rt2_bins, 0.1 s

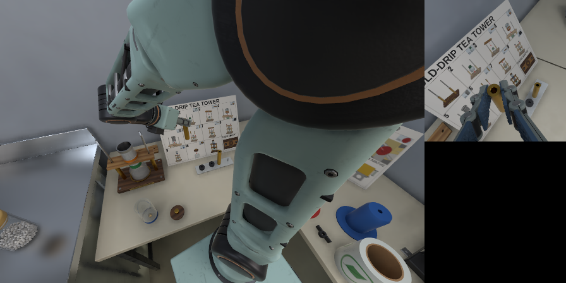R 444 -31 308, 44 -59 -68, -79 -61 1, 19. Base. Camera -9 96 669, 61 -34 -71, -48 -88 0

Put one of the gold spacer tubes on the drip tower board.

0 133 144 136 129 128 138 238 128 128 128
